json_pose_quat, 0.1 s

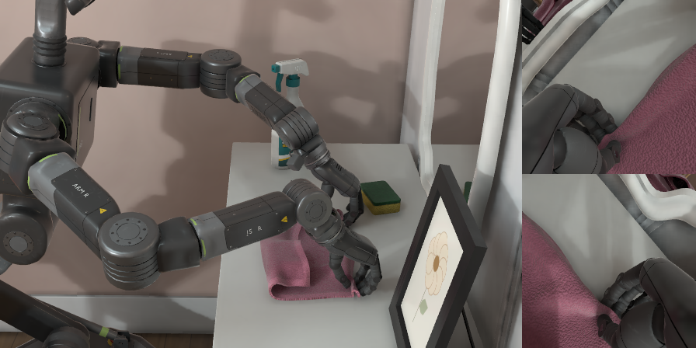R 649 -303 13, -3 -1 -100, 96 28 -3, 4, tips 17 43 120, 21 61 124, 4 64 124, -12 63 122, -28 65 109. L 646 -80 14, -3 1 -100, -97 23 3, 4, tips 17 -43 120, 21 -62 124, 4 -62 124, -13 -62 122, -28 -64 109. Camera 485 -1447 853, 0 88 -47, 100 1 1
{"right": {"position": [0.649, -0.303, 0.013], "rotation": [0.010, -0.598, -0.801, 0.012], "gripper": 0.004, "thumb": [0.017, 0.043, 0.120], "index": [0.021, 0.061, 0.124], "middle": [0.004, 0.064, 0.124], "ring": [-0.012, 0.063, 0.122], "little": [-0.028, 0.065, 0.109]}, "left": {"position": [0.646, -0.080, 0.014], "rotation": [0.011, 0.620, -0.785, -0.013], "gripper": 0.004, "thumb": [0.017, -0.043, 0.120], "index": [0.021, -0.062, 0.124], "middle": [0.004, -0.062, 0.124], "ring": [-0.013, -0.062, 0.122], "little": [-0.028, -0.064, 0.109]}}

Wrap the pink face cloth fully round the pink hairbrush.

{"right": {"position": [0.647, -0.304, 0.009], "rotation": [0.013, -0.598, -0.801, 0.016], "gripper": 0.000, "thumb": [0.017, 0.049, 0.118], "index": [0.021, 0.054, 0.123], "middle": [0.004, 0.061, 0.124], "ring": [-0.012, 0.060, 0.122], "little": [-0.028, 0.062, 0.109]}, "left": {"position": [0.643, -0.080, 0.009], "rotation": [0.013, 0.619, -0.785, -0.017], "gripper": 0.000, "thumb": [0.017, -0.050, 0.118], "index": [0.020, -0.054, 0.122], "middle": [0.005, -0.058, 0.123], "ring": [-0.013, -0.059, 0.122], "little": [-0.028, -0.061, 0.109]}}
